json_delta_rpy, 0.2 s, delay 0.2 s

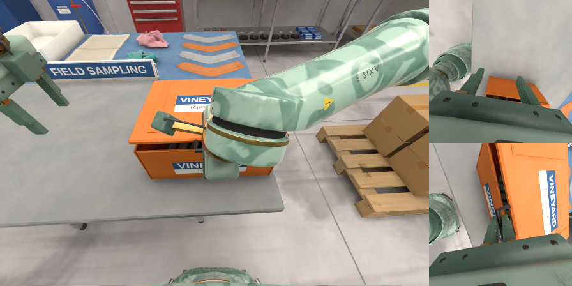R 373 15 175, 46 23 -86, 88 3 48, 10. L 416 328 241, 1 -1 -100, 100 3 1, 70. Base. Head 0 52. Camera 161 0 468, 62 0 -78, 0 -100 0

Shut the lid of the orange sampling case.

{"right": {"position": {"x": -0.2, "y": 0.0, "z": -0.8}, "grip": 0.00}}
